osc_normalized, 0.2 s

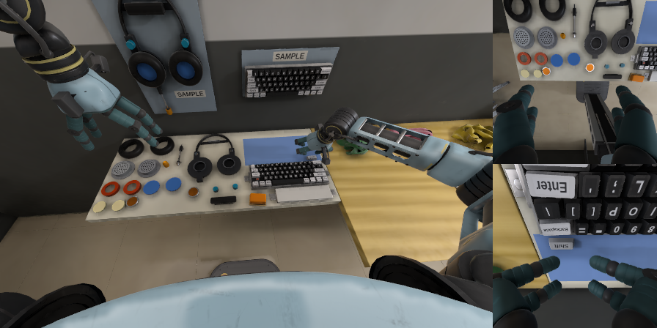R 536 -293 41, 35 1 -94, -1 100 1, 34, tips 18 -25 109, 19 25 110, -19 25 110, -19 -25 110. L 396 239 302, 0 0 -100, 0 -100 0, 112, tips 19 66 131, 19 -66 131, -19 -66 131, -19 66 131. Camera 125 -6 559, 57 -4 -82, -8 -100 0

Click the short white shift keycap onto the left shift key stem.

[0.024, -0.052, -0.050, 0.002, -0.001, -0.005, 0.39, 0.000, 0.000, 0.000, 0.000, 0.000, 0.000, 0.000, 0.000, 0.000, 0.000, 0.000, 0.000, 0.000, -0.002, 0.000, 0.000, 0.000, 0.000, -1.00, 0.000, 0.000, 0.000, 0.000, 0.000, 0.000, 0.000, 0.000, 0.000, 0.000, 0.000, 0.000]
